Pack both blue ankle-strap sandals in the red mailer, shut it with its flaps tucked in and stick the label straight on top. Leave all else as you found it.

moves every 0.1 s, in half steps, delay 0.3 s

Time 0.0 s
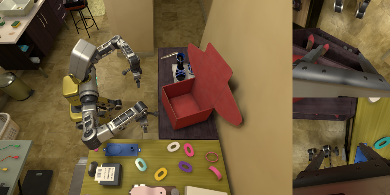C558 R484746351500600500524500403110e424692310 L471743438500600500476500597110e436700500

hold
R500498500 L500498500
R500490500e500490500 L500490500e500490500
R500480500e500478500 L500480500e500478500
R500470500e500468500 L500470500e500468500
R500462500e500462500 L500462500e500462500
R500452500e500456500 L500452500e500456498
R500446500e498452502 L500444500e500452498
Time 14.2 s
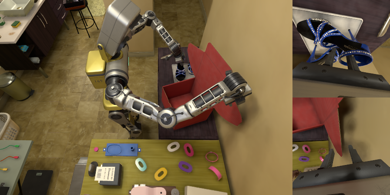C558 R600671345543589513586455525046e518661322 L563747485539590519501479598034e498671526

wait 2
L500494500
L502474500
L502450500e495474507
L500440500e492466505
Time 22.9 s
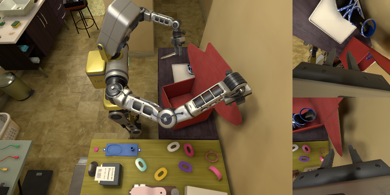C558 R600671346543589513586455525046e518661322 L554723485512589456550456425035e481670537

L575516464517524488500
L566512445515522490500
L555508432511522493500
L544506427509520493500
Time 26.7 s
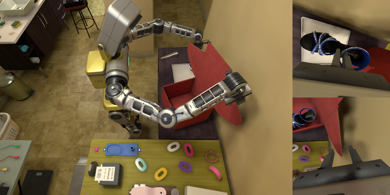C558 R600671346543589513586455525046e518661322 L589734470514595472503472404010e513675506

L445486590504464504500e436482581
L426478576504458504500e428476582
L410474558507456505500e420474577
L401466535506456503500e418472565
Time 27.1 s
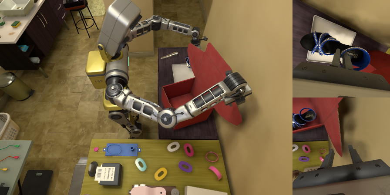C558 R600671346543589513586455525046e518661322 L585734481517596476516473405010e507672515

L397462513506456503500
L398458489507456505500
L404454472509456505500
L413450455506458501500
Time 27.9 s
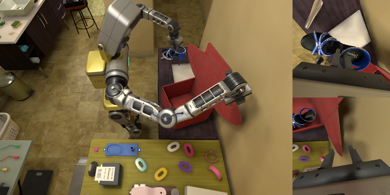C558 R600671346543589513586455525046e518661322 L547719490522598497572482433010e480663538

L472448404502462498500
L487450399502462496500
L501456395500462496500
L515462394498464496500e576456403
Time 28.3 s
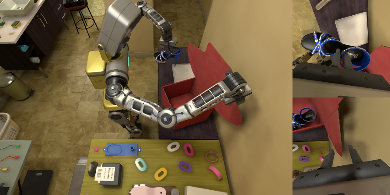C558 R600671346543589513586455525046e518661322 L534708473522597505589482457010e486656533

L525468397498466496500e566460398
L535472398498468496500e559472393
L544478401498468498500e549480392
L552486404498470498500e541486391
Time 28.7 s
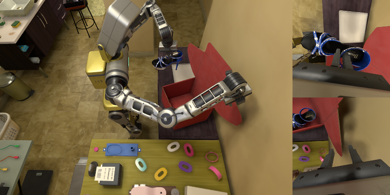C558 R600671345543589513586455525046e518661322 L534699452523597511596479483010e503647515

L558492405500472498500e532494390
L565498409500474498500e524502389
L567502414498476498500e517510392
L563506429498480498500e510514402
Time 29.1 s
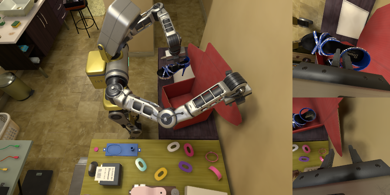C558 R600671345543589513586455525046e518661322 L543695430521596515597477507010e514642492

L550506444500486500500e503516415
L529502469500492500500e499510450
L511500491
hold
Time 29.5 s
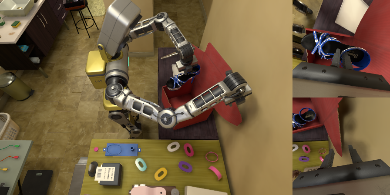C558 R600671345543589513586455525046e518661322 L556695411519596519594476525010e518644468

hold
hold
L500498500
L500514500
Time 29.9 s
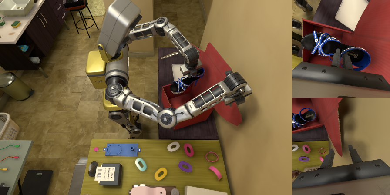C558 R600671346543589513586455525046e518661322 L560696407519596519593476528010e518645461

L502542500
L502570500
L500590498
L498600500e510546501
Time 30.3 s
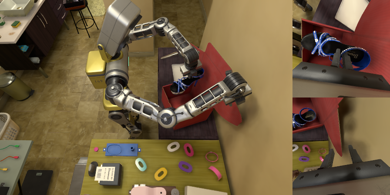C558 R600671346543589513586455525046e518661322 L560698407519596519593476528010e518646462

L498602500e508546497
L500602500e506552495
L500604498e503556492
L500594498e501550490
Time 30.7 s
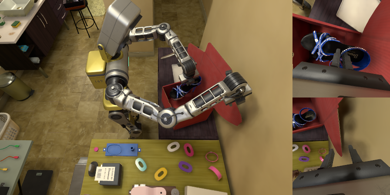C558 R600671346543589513586455525046e518661322 L560718407519596519593476528010e520655462

L498576498
L498554500
L498536500
L498520500
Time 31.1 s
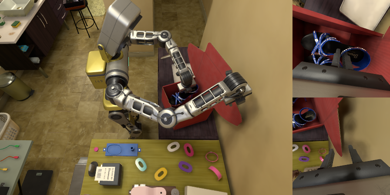C558 R600671346543589513586455525046e518661322 L560740407519596519593476528010e521667460

hold
hold
R496500498 L500500500500500500536
R494498499 L500496498
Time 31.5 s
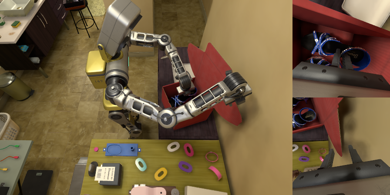C558 R600671346543589513586455525046e518661322 L560747407519596519593476528010e521672459

R496498498 L502470496
L503438492
L503414492
L501400492e498442500
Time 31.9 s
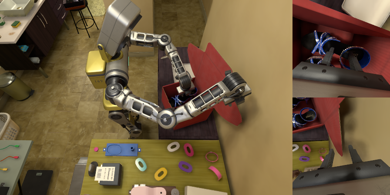C558 R599671345543589513586455525046e517661322 L560746407519596519593476528046e521672459

L494396505e496436519
L488400521498500498500e498440536
L481410544497500494500e496442561
L474420561497500492500
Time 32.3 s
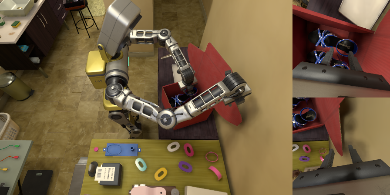C558 R599671345543589513586455525046e517661322 L561727405519596519593476528046e521663459

L469424568499500492500
L467426568499500494500
L469426568497500494500
L471426569497500494500e468458578
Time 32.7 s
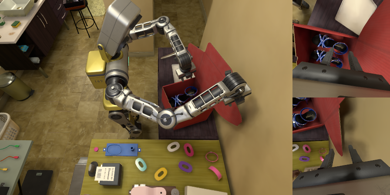C558 R599671345543589513586455525046e517661322 L556708415524596517592472528046e520651472

L475426571499500492500e462460574
L484428572499500492500e459468571
L506434576497500492500e461480567
L532442577497502492500
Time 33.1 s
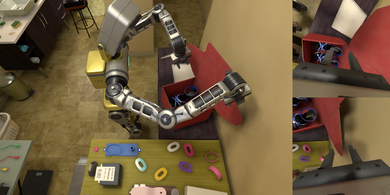C558 R599671345543589513586455525046e517661322 L550692430529595515590468528046e515641489

L556452572497502492500
L570462567499500492500
L568472557499500494500
L555480546500500496500
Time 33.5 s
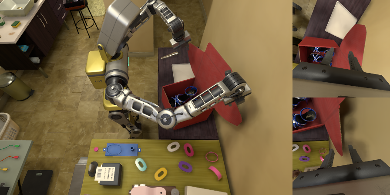C558 R599671345543589513586455525046e517661322 L553678446535593513588463528046e506637504

L531488527500500496500
hold
hold
L500500498
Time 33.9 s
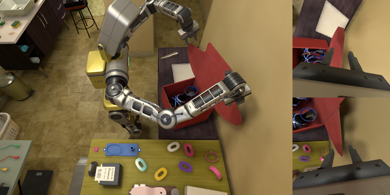C558 R599671345543589513586455525046e517661322 L566673457538592512587460529046e504638508

R500504500 L502504500
R502520502497500506500 L502520500499500506500
R506538501496500515500 L500538500497500510500
R506548503494502521500 L498548498496498515500e506516501
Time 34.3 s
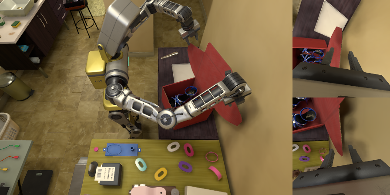C558 R599671345543589513586455525046e517661322 L566672458539591512587459529046e504638509

R500548502494504523500 L492550497494496517500e506516501
R485538496495512525500 L481538492490490519500
R471528491497518525500 L471530489488482519500
R467520491496520523500 L466522487488480519500
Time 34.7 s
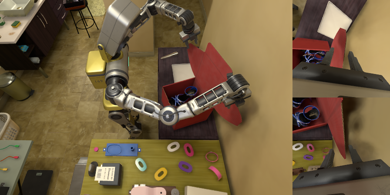C558 R600679346533594510591466525046e519661325 L566680458531594510589467530046e506641509

R469518491498518520500 L468518487490482517500
R481510496499512512500 L481508492495488511500
R494504499 L494502497498496504500
hold
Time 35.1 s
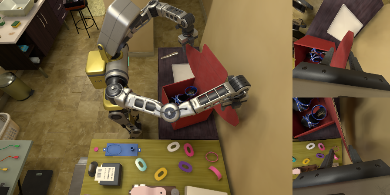C558 R594685344517598505597483514046e521661329 L560687455517598505589483543046e507644509

L500500500
R500500500500500500460 L500500500500500500460
R500500500500500500460 L500500500500500500460
R500500500500500500469 L500500500500500500475
hold
